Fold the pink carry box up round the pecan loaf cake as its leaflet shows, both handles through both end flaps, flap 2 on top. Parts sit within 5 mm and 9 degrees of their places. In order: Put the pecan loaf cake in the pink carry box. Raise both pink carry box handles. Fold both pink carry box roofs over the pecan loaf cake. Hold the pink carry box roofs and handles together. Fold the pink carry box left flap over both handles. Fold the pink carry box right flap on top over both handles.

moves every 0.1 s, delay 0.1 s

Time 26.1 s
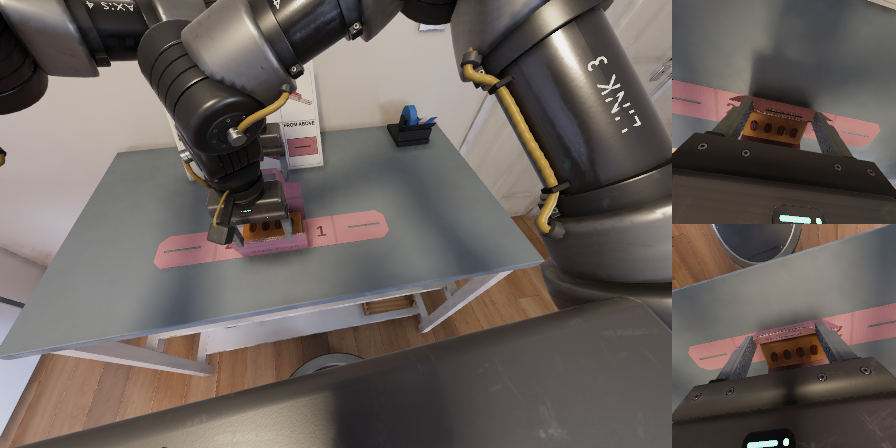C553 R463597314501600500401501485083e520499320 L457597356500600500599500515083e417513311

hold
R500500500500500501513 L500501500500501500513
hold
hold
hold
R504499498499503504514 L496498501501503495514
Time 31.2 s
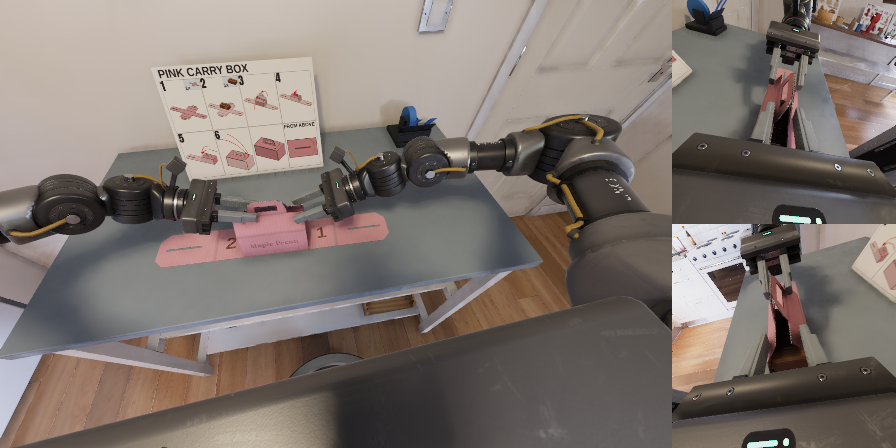C553 R474603337408537486485501599043e599562336 L455599334593534514515500401013e352556274

hold
hold
hold
hold
R500500500
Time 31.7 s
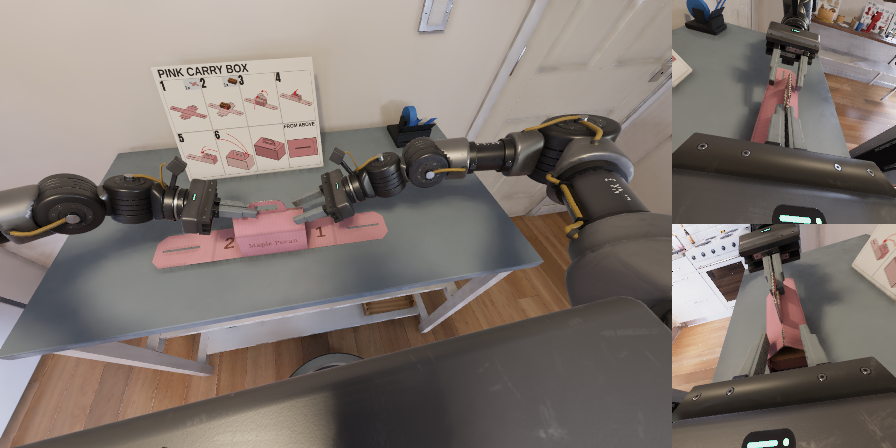C553 R474604337408538486485500599043e599562336 L455599334593535514515500401002e352555274

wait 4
L500498499
hold
hold
hold
R509494501500500500540 L500500500
R519489503501500498540 L500502500
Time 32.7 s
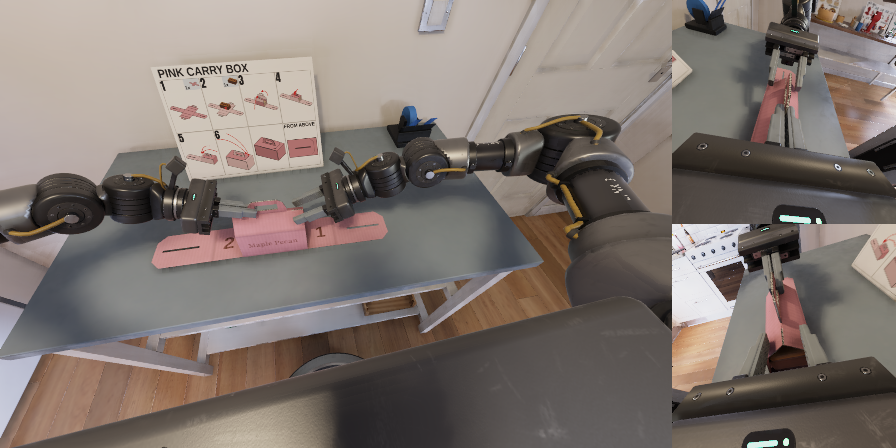C553 R474604337408538486485500599043e600562336 L455599334593535514515500401002e352555274

R536493505503500486540e519463494 L501505499e500501500
R549503507505499472540e512445496 L501507499
R558511509506500463538e503435497 L500510499
R561515510506500460500 L499513500
R561519511506500459500 L499516500
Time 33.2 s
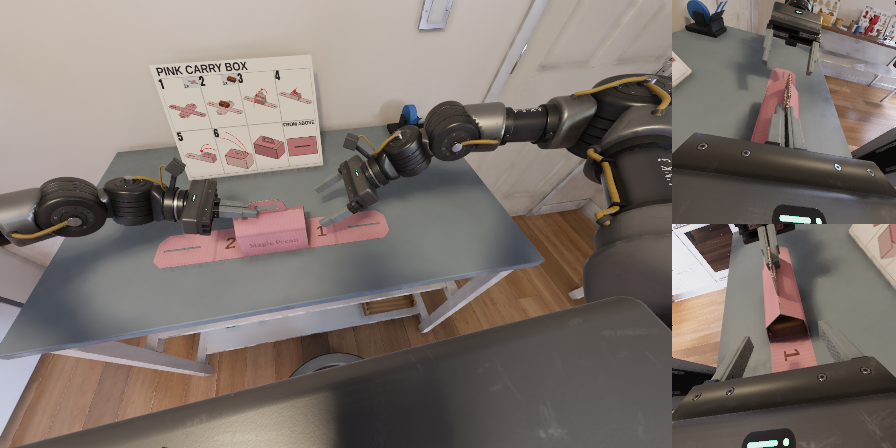C553 R494603340427567489485500599106e605539334 L455600334594532514514501401002e352556275

R562524512507500458500 L499517500
R557530511507500458500 L499515500
R550535509507500460500e447473513 L499512500
R535535506505500466500e442485515
R521529504504500474500e446494513 L499505500
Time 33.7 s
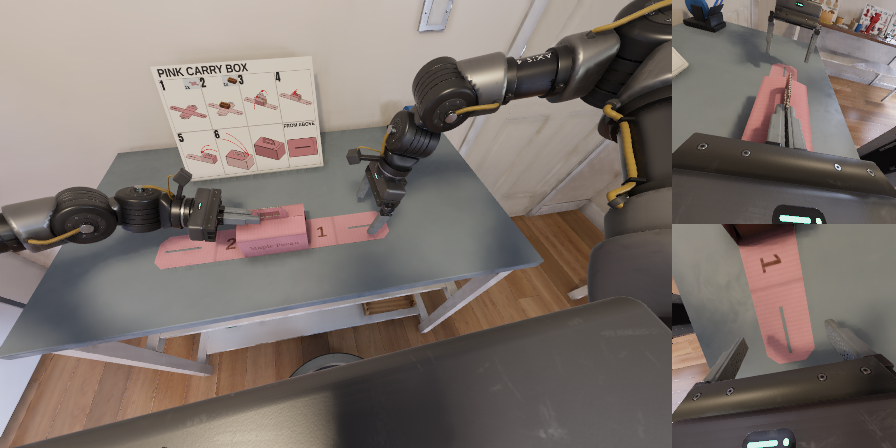C553 R521616344481598497485500599108e587524338 L455605334594532514515500401002e352559275

R509518502503500485500
R503508501502500493500
hold
hold
hold
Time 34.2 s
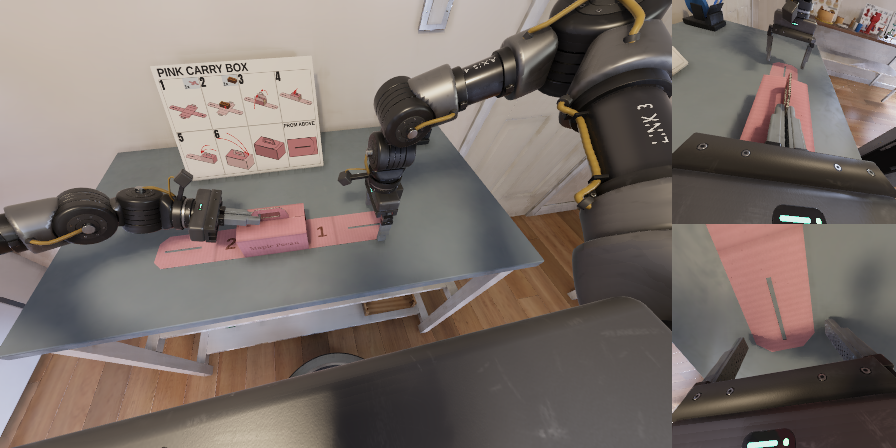C553 R524622345500600500485500599108e578524340 L455605334594532514515500401002e352559275

hold
R501506499500500500496
R502511498 L500503499
R501513498
R500510500
hold
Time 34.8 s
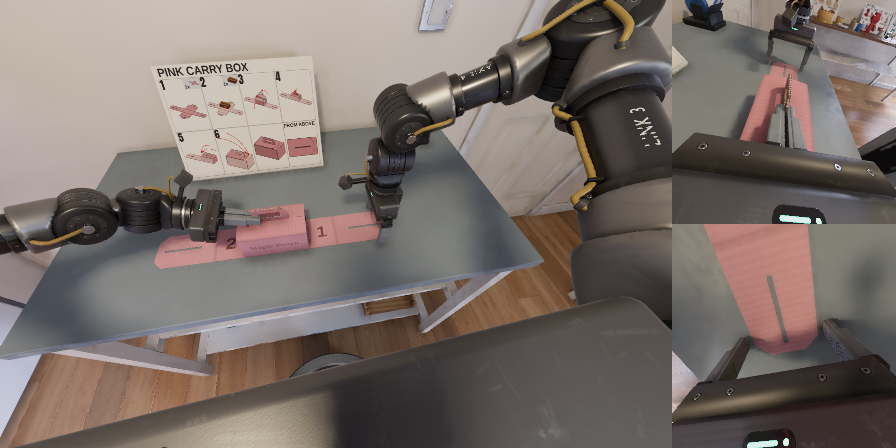C553 R525626344500600500485500599104e578527341 L455606334594532514515500401002e352559275

hold
R500502500500500500474
hold
hold
hold
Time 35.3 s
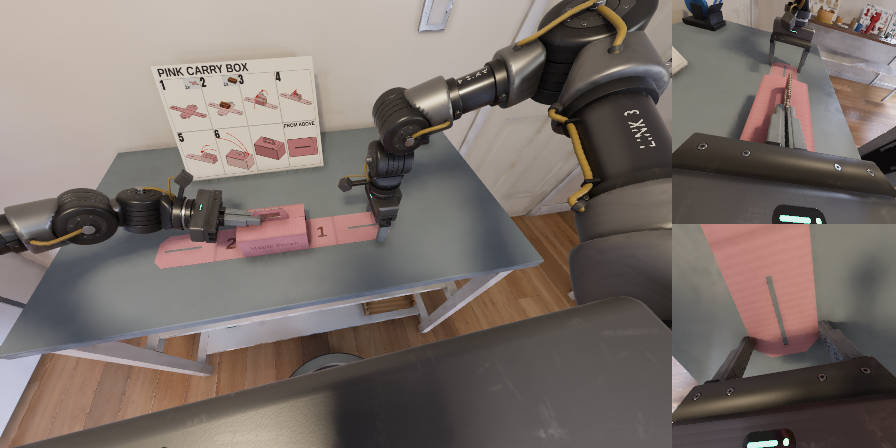C553 R525626344500600500485500599091e578527341 L455606334594532514515500401002e353559275

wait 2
R500497501
R500490500
R498477500
R496466499
R491457499
R487453498e493467489
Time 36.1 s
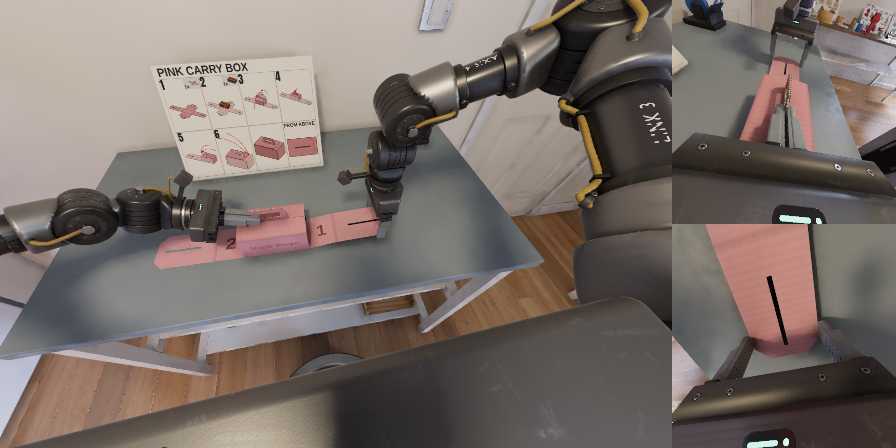C553 R523617344500600500485500599091e578519338 L455606334594532514515500401002e353559275

R480450497e487463487 L499502499499500502500
R473449496
R466451495
R460455494
R454460493
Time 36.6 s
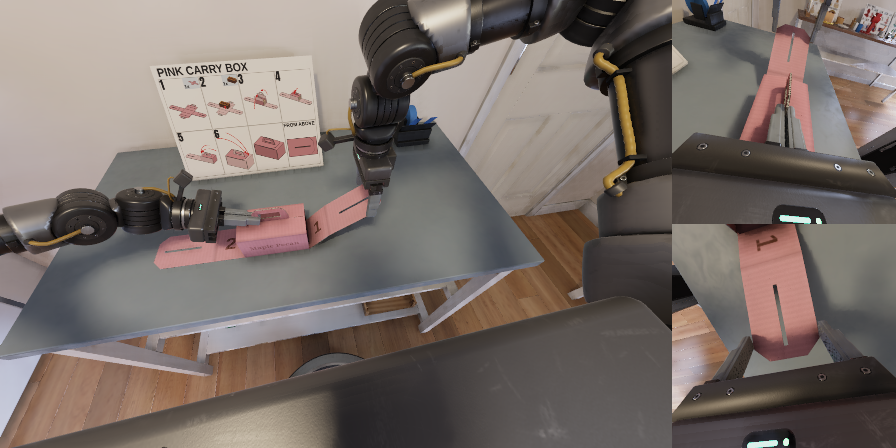C553 R512594342500600499485501599091e568504333 L455605334594532514515500401002e352559275

R450466492
R446473492
R444479491
R444487491
R444493491
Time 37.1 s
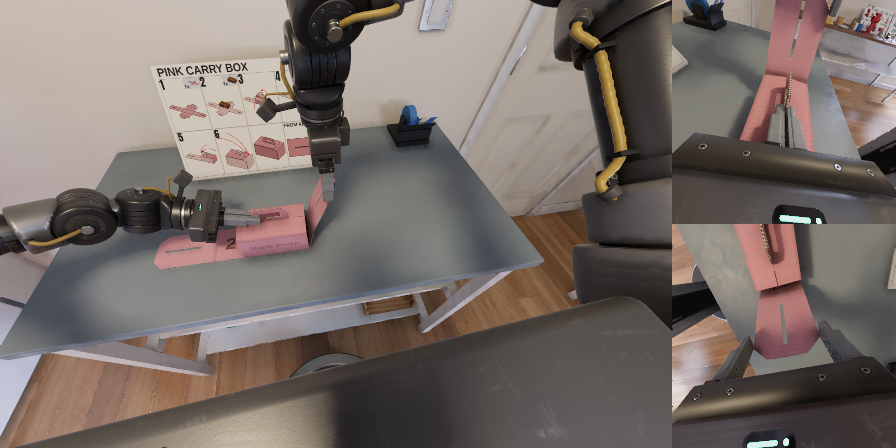C553 R488581338501600499486501599091e545497328 L455605334594532514515500401002e352559275

R446500492500499503500
R449508492500499505500e463508493
R455515493500499507500
R460521494500500507500
R468523495499500507500
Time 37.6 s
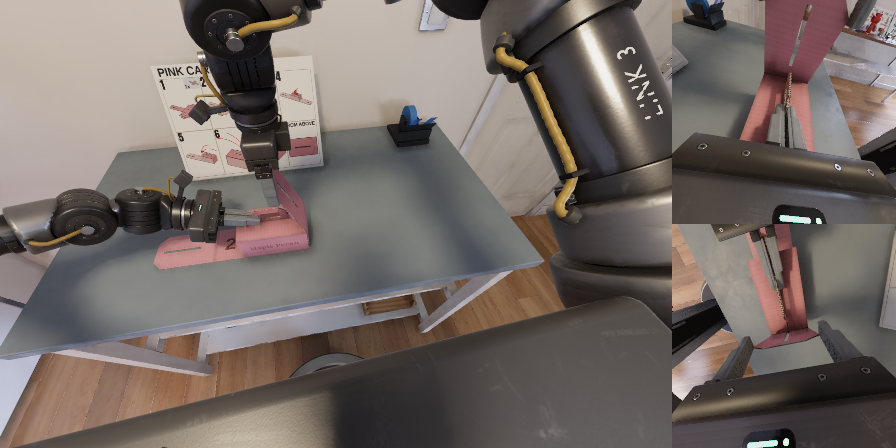C553 R464583335496600499485500599091e527502325 L455606334593532514515500401002e353559275

R474523497499500506500
R482520498500500505500
R488516498500500504500
R491513499500500504500
R493511499
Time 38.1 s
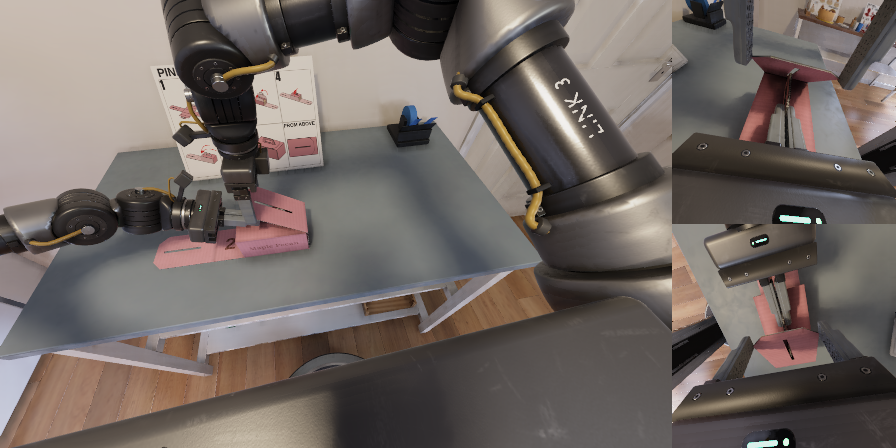C553 R454593333488599498485500599091e523510328 L455606334593533514515500401002e353559275

R495507500500500502500
hold
R499500500
hold
hold
R498505500500500501500 L501500500500500501518
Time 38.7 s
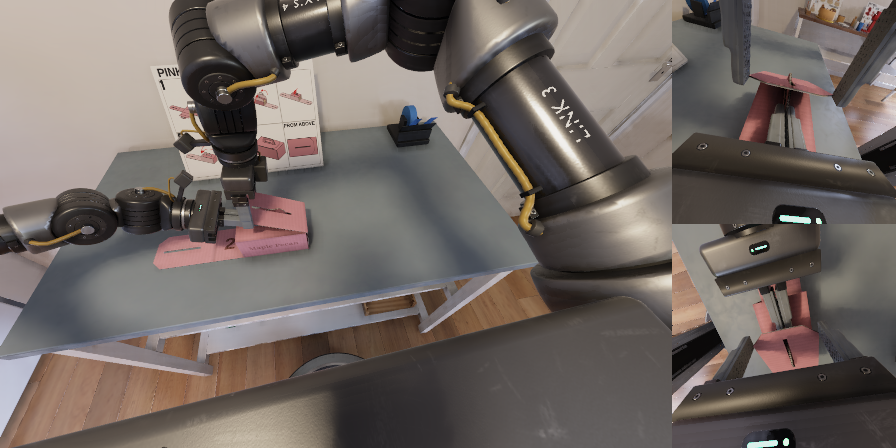C553 R452595333487599498485500599091e522511328 L455606334593533514515500401002e352559275

R495510499500500502500
R494514499
R496513499 L499500500
R498509500500500501500 L490496498
L480492497
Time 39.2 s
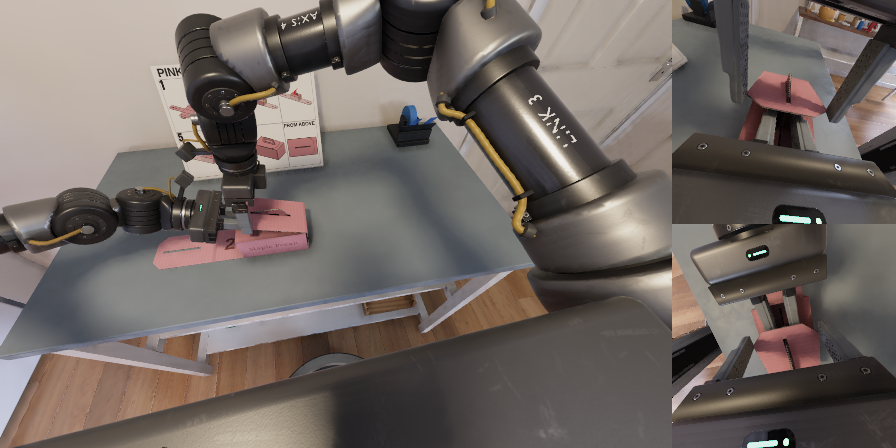C553 R450600333485599498485500599091e521515329 L454606333593534514515500401020e352558274

R500502500 L470487496
R499503500 L468485495
R498511500 L477487496
R497517499 L492492498500501500500
R498517499 L510500502
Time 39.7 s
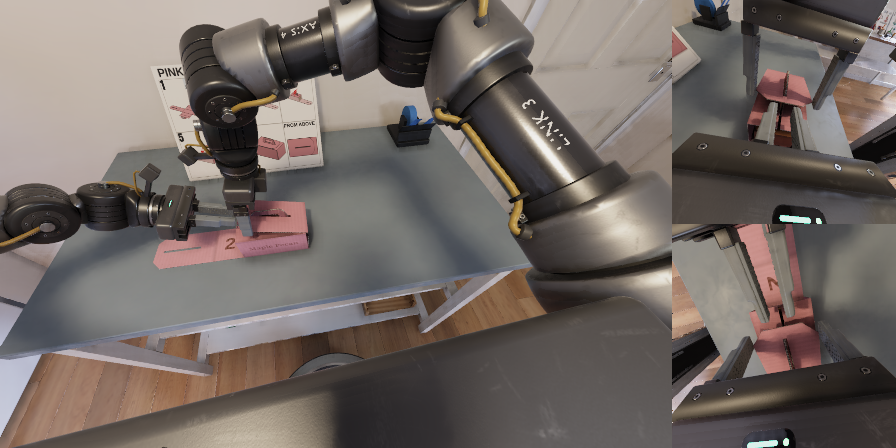C553 R450604333485599498485500599091e520517330 L443600332593534514515500401020e348555267

R499511500 L522504504
L524510504
R501503500500500500513 L519513502
L509515502
L503514501
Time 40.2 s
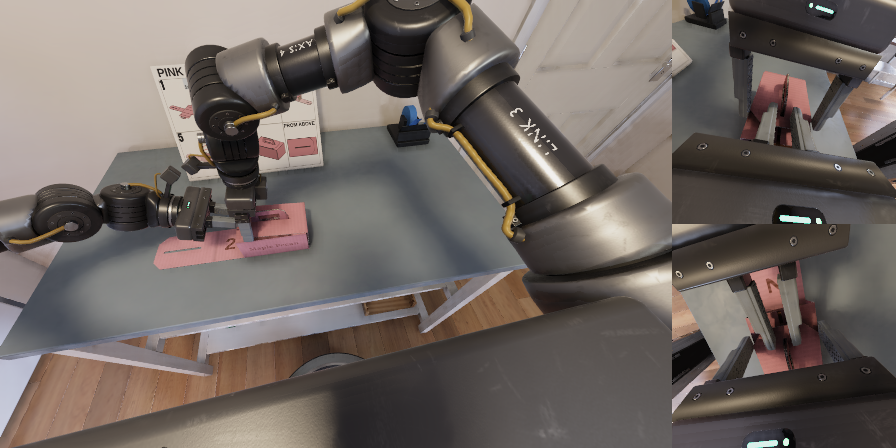C553 R449607333485599498485500599098e519519330 L451605333593534513514500401020e351558272

L501509500e502503503
Le501499502
L500503499
hold
R500500501
hold
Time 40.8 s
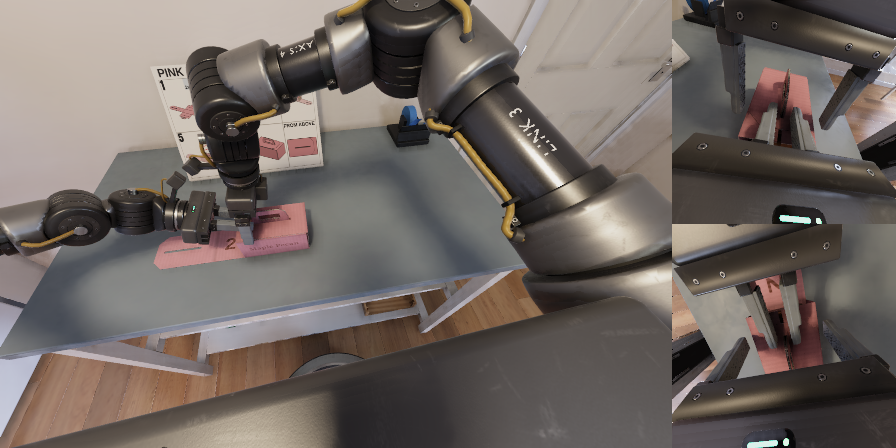C553 R449607333484599498485500599104e519519331 L451606333593533514514500401020e351559273

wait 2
R500496500 L498497500
R501493501499500502460 L493492499499500503540
R505493501498500510460 L480491497498500511540
R510495502497500520460 L465495494497500520540
R516496502495500529460 L452498493496500529540
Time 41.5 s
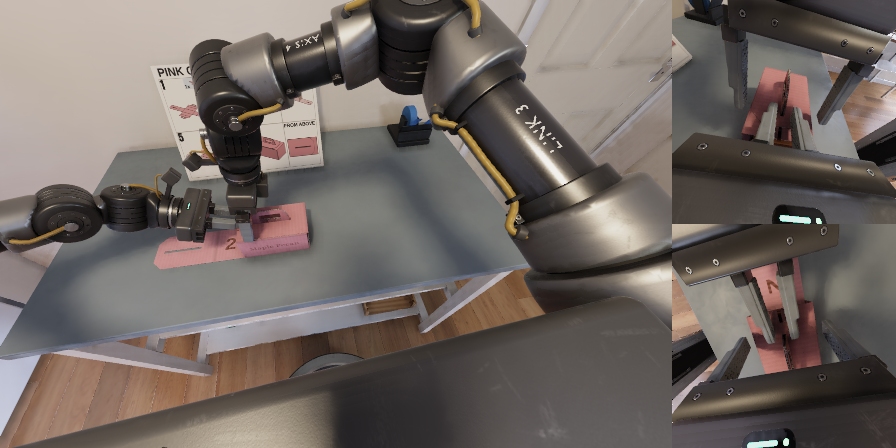C553 R450605333477597497485500599087e530520335 L447604332590541513514500401020e350552270

R519496503494500534460 L446500492495500533540e500449493
R520496503494500536465 L440503491494500535540e503448496
R519496502494500536500 L438506490494500535540
R518496502493500535500 L437511489494500536540
R519497502493500536500 L438516489494500536540
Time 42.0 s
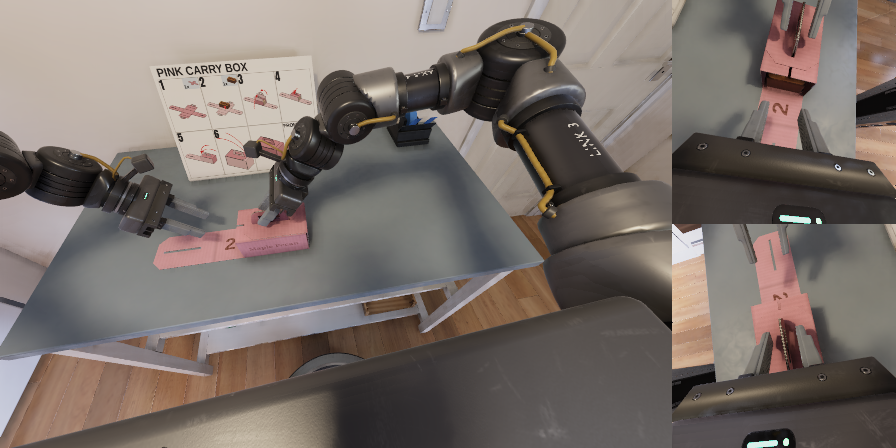C553 R458603334430571490485500599030e571544344 L420605328557581509515501401056e350531268

R519499503494500536500e569572483 L444526491493500536540e520473522
R520502503494500535500 L452534493494500535531
R515504503495500530500 L466536495495501531500
R509506502497500523500 L480531497496501523500
R502505500498500514500 L491519498498500513500
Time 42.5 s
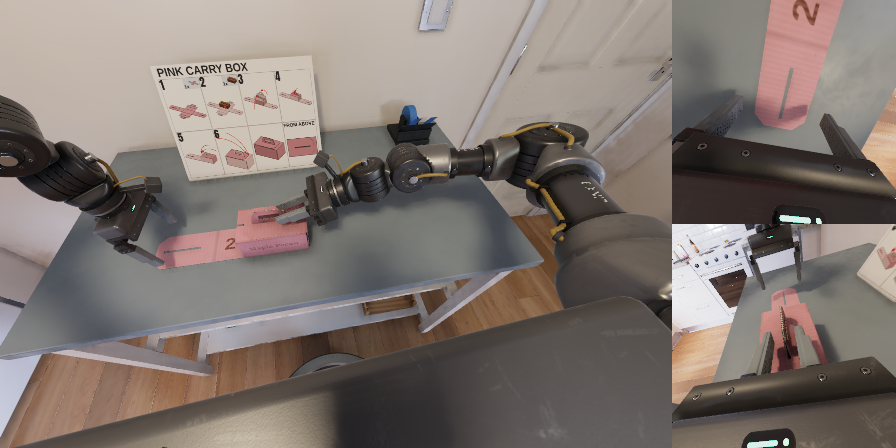C553 R466603335404526486485500599030e594573335 L397619325508600501515500401108e359524280

R500503500499500506500 L496509499499500506500
hold
hold
hold
R500500500
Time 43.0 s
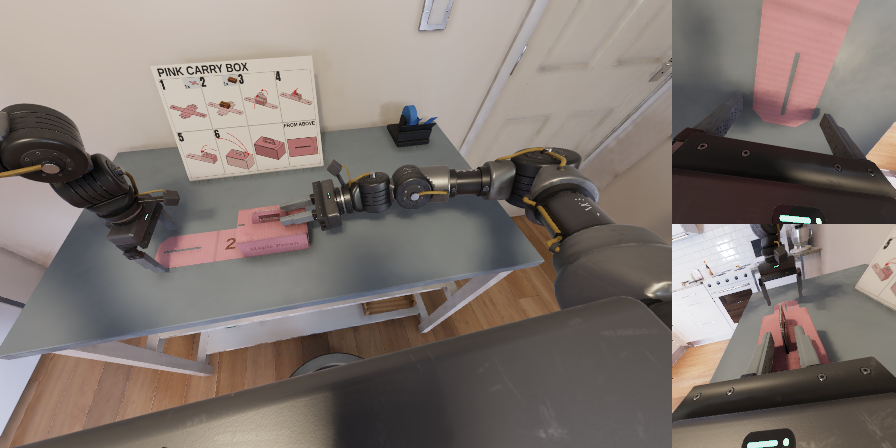C553 R467604336403517485485500599030e596577334 L396622325500600500514500401108e362524283

hold
L501501500
hold
hold
L500500501
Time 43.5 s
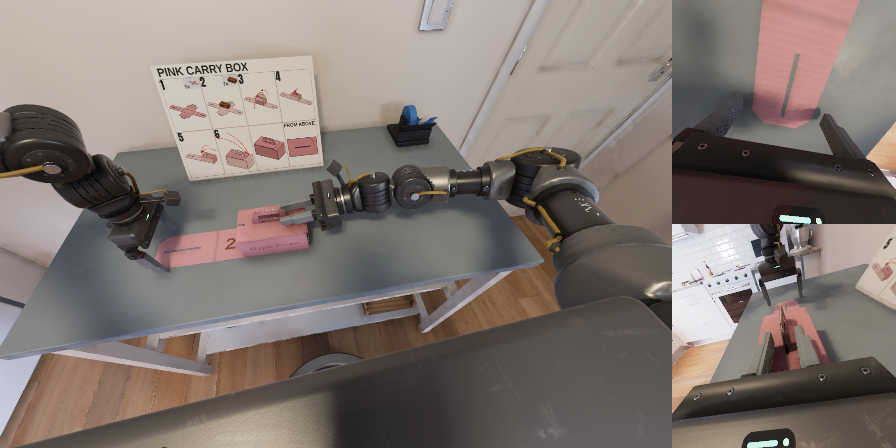C553 R467604335403517485485500599030e595576334 L397622325500600500514500401108e362525283

hold
hold
R499505500500500500485 L499505499500499500496
R499509500500499500500 L499511498
L499513499e496514501
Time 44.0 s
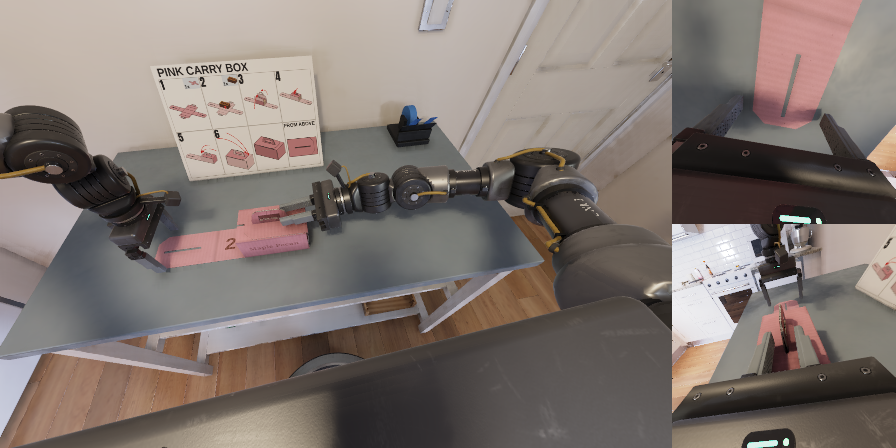C553 R466606336403517485485500599015e595577334 L396624325500600500515500401104e362526283

L499510500e496515501
L500505500
hold
L500502499
R500503500500500500485 L500502499500500500474
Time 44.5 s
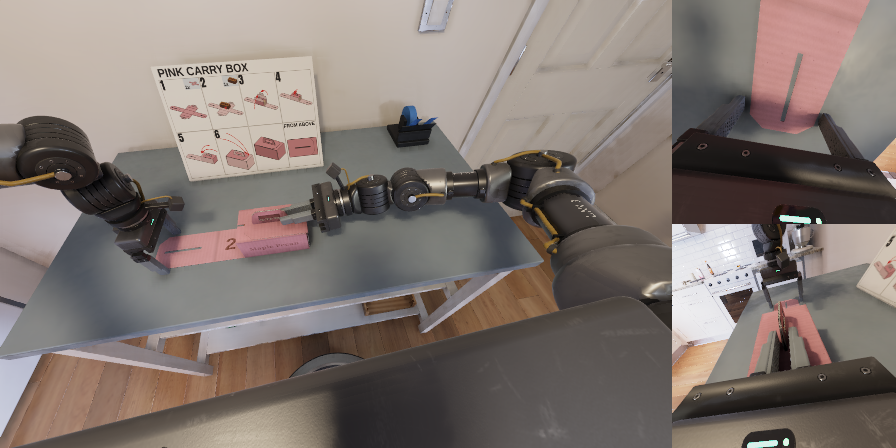C553 R466606336403517485484500599015e595578334 L396627325500600500515500401104e361530284

hold
hold
hold
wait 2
L500497501
L500490501
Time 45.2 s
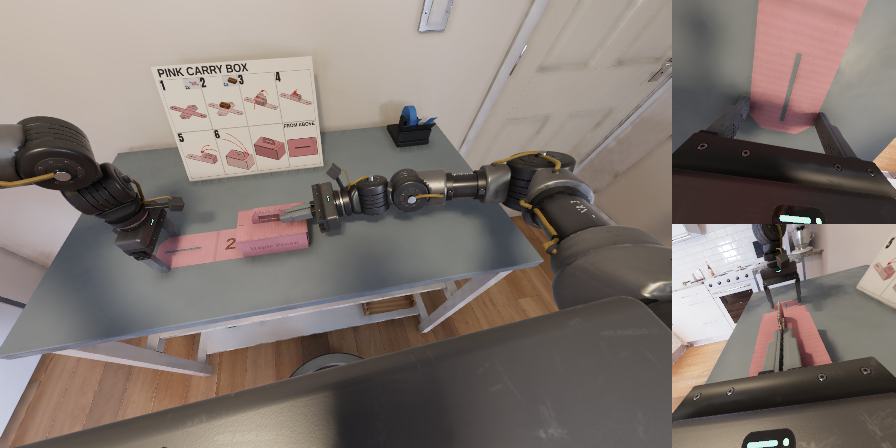C553 R466606336402516485484499599002e595578334 L396627325500600500515500401090e361530284

L502477501
L504465501
L509457502
L513452503
L520450504e513467498
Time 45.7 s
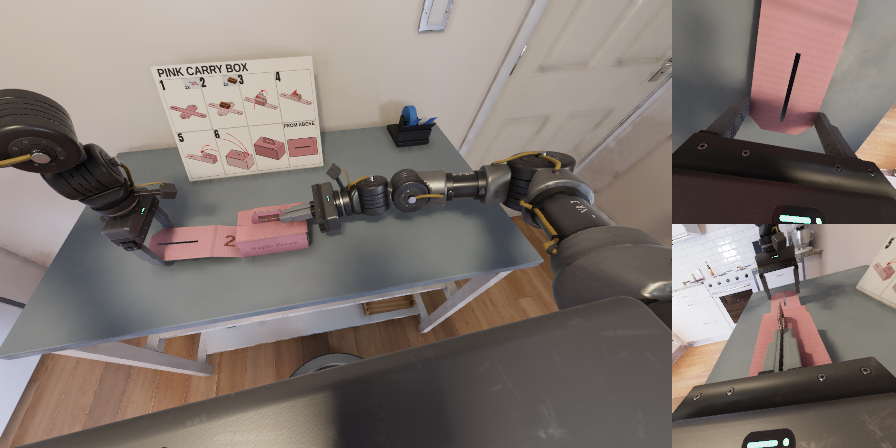C553 R466606336402516485485499599002e595578334 L399613325500600500515500401091e362521282

L527449505e521460500
L534451506e528457503
L540454507e531461506
L546460508e533469510
L550466509e535476514
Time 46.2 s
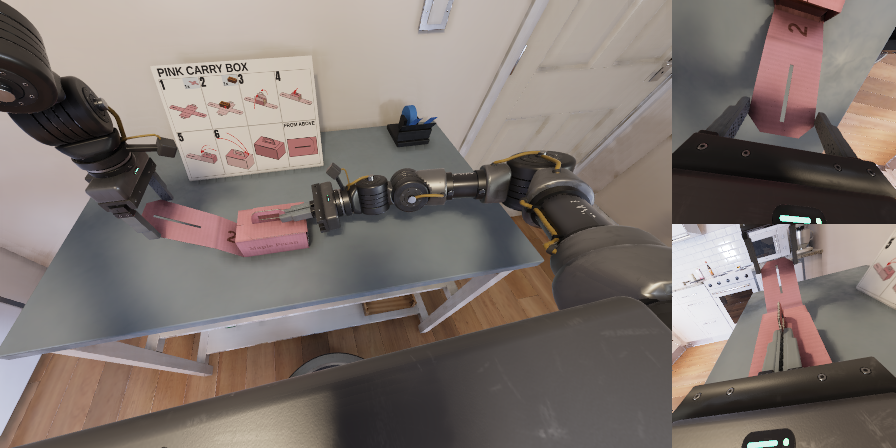C553 R466606336402516485485499599002e595578334 L413590327500600499516499401091e375503284

L553473510e537481517
L557478511e543479516
L558486511e546480515
L557492510e545486516
L553500509501501498500e539496518
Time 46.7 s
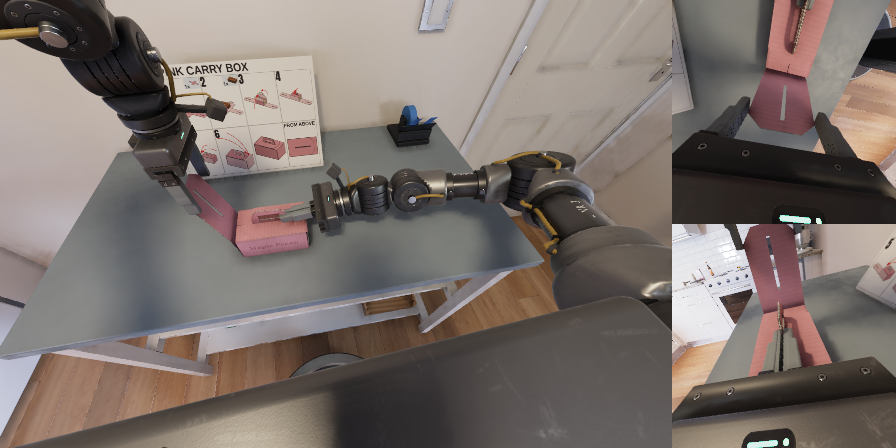C553 R466606336402516485485499599002e595578334 L439580332499600499516499401091e397493292

L549507508
L545515507501501497500
L541520507501501497500
L534523506501501497500
L527524504500501497500
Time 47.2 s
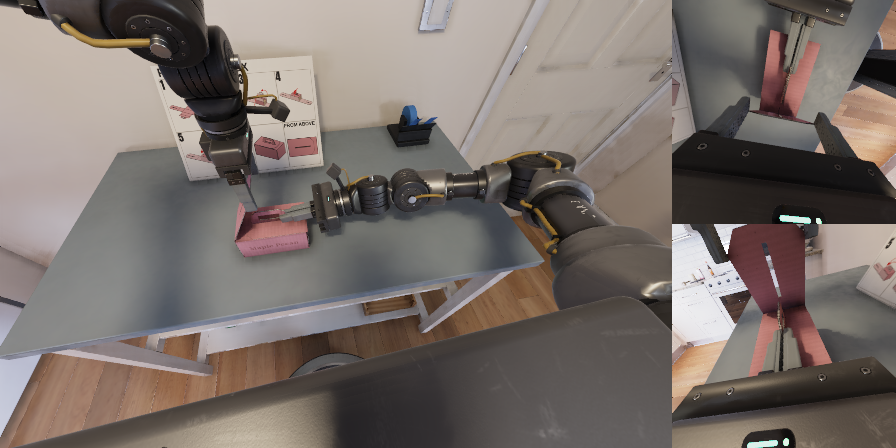C553 R466606336402516485485499599002e595578334 L461585335501600500516500401091e411498301

L518520503500501497500
L513516502
L509514501
L507512501
L504508500500501499500
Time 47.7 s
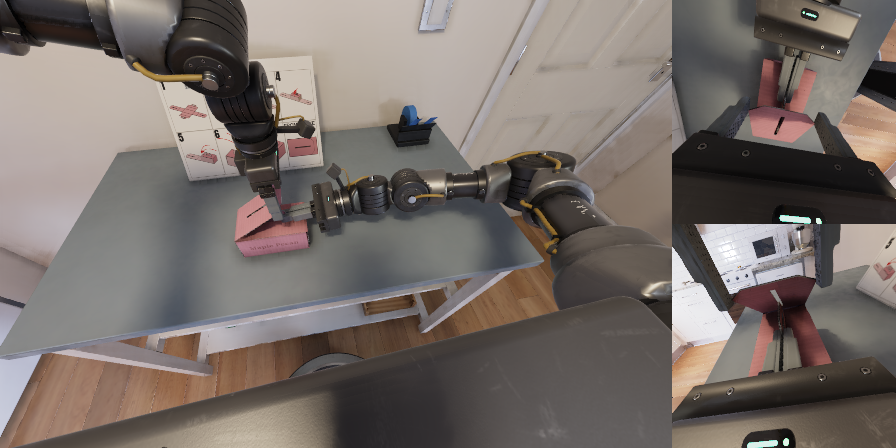C553 R466606336402516485484499599002e595578334 L468594336504600501516500401091e415504306

hold
hold
hold
R500500500500500500500
hold
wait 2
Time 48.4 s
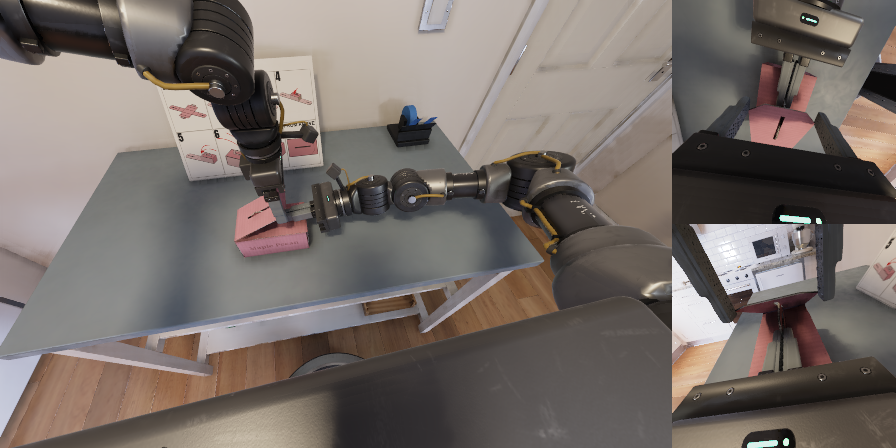C553 R466606335402516485485499599002e595578334 L469595336504600501516500401090e414505306

hold
hold
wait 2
R500500500500500500518 L503506500
L505511501
L506515501500500499500
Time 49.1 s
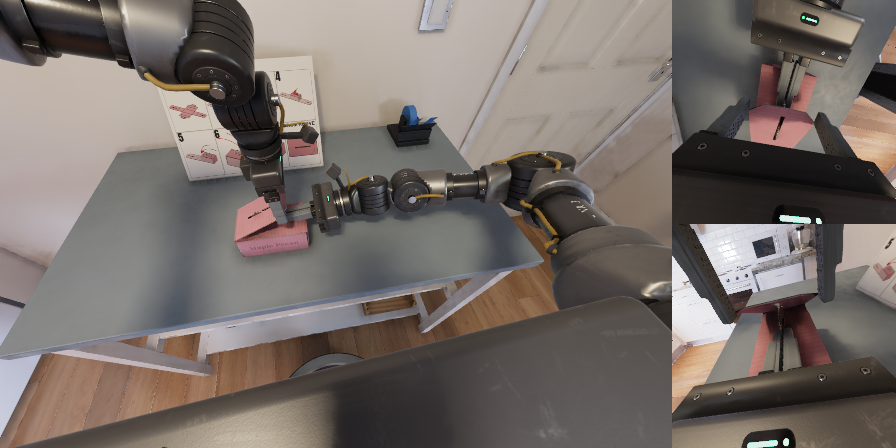C553 R466606336402516485485499599012e595578334 L470597336504600501515500401091e415506307

R502500500 L505513501
R510500501499500499500 L502509501500500499500
R521497504
R531489505 L500502500
R533482506500500499500 L501503500
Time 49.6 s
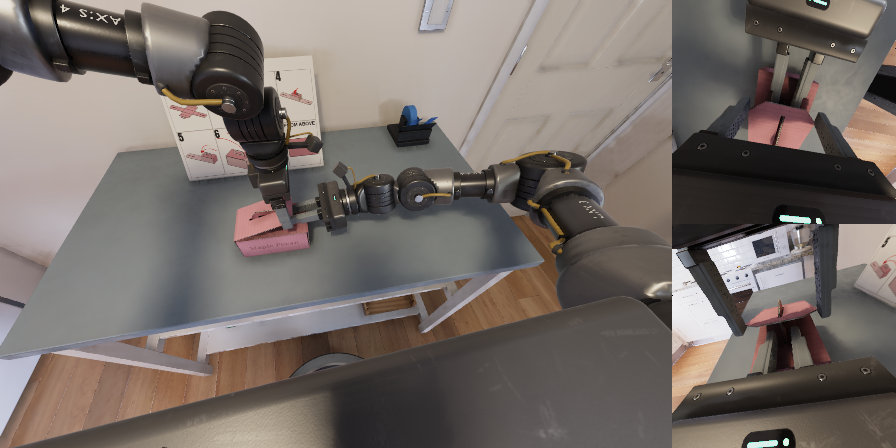C553 R473605337403517485485500599020e601576332 L471600336505600501516500401090e416508308

R523483503 L503510500
R508490502 L503517500
R490499498 L502518500
R478504497 L501512501
R476509495 L500505500
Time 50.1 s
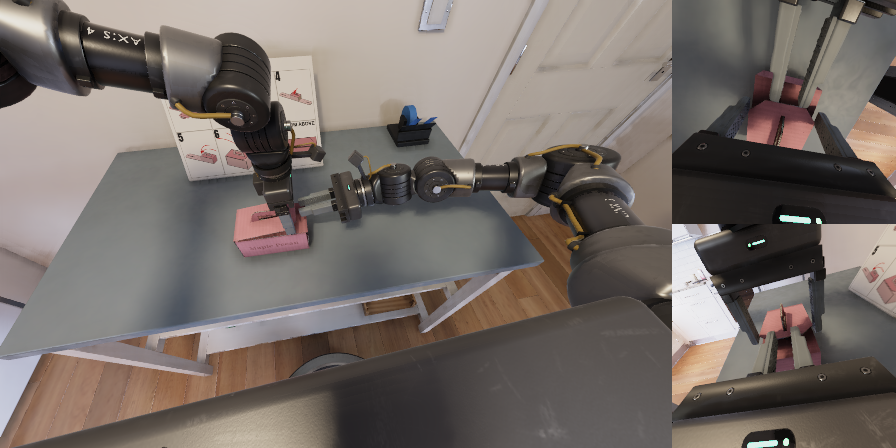C553 R475601337403517485485500599020e603573332 L472606336505600501515500401091e417513311

R482512497 L500502500500500499513
R491514498
R497513500
R499509499
hold
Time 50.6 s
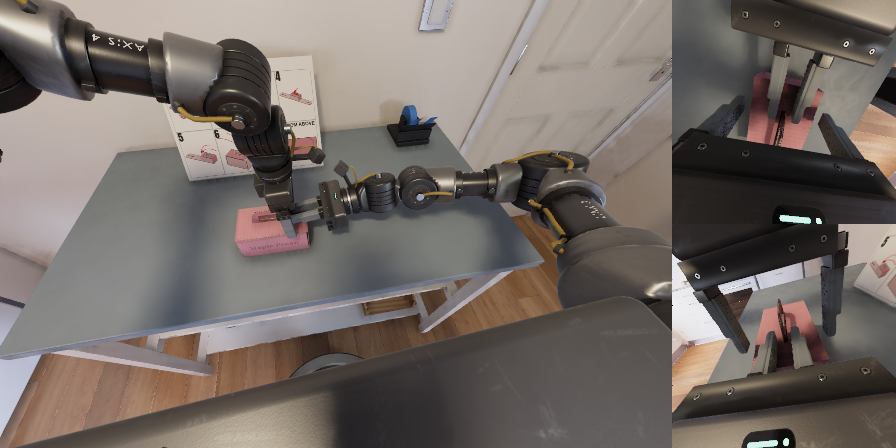C553 R470606336403517485485500599020e598578333 L472607337506600501515500401104e416513311

hold
hold
hold
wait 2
R502498501 L497486500500500497500
R505493501500500498540 L493471499501500494500
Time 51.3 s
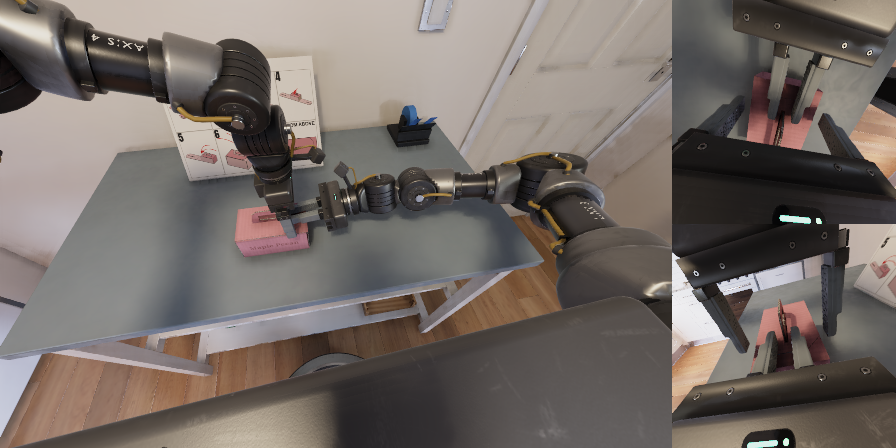C553 R470606336403517485485500599020e598578333 L472607337506600501515500401104e416513310

R514488503501500495540e512477501 L479458497502500490500e456478477
R524484503502500490540 L465455493502500488500
R537480506503500485540 L451461491502500486500
R546476507503500481540 L444471490502500486500
R552474509503499479540 L440482490502500486500
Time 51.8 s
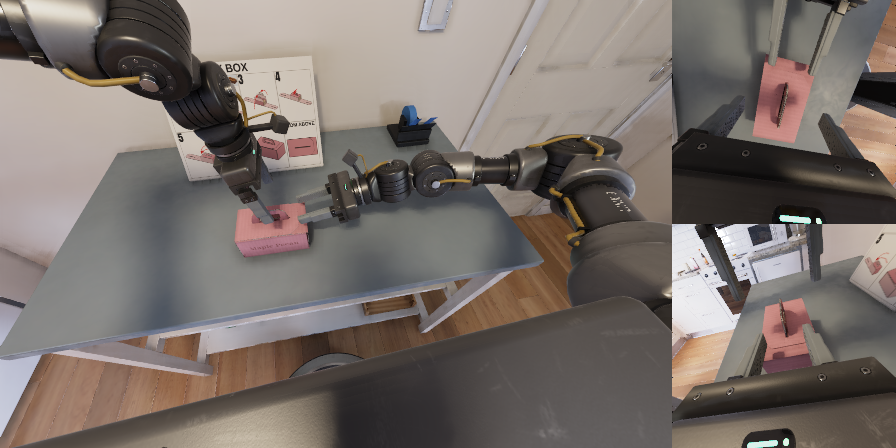C553 R481599338406531486485500599066e608562331 L458589334523597504516500401104e387507296

R552475509503499479527 L440488490502500486500e432515451
R544478507503499482500 L449493491501500488500
R533483505502500486500 L461496493501500491500
R518491502501500492500 L479499496
R509497502
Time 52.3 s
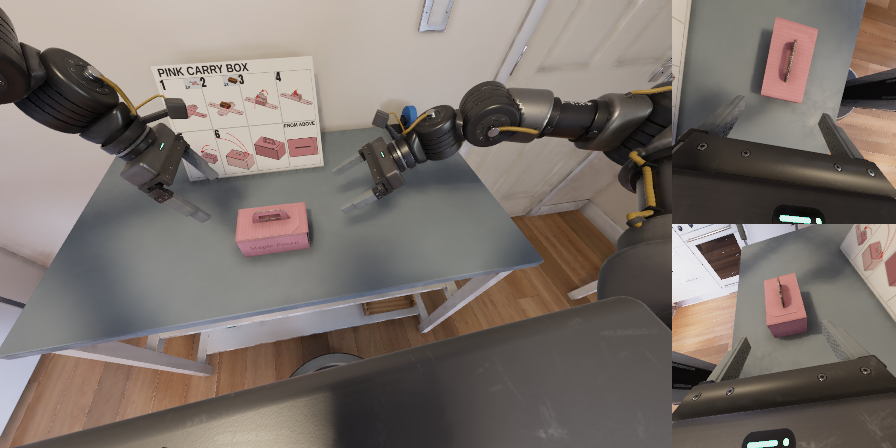C553 R502589341418556488485500599100e618544326 L434584331542591507515500401104e363513278

hold
hold
hold
hold
hold
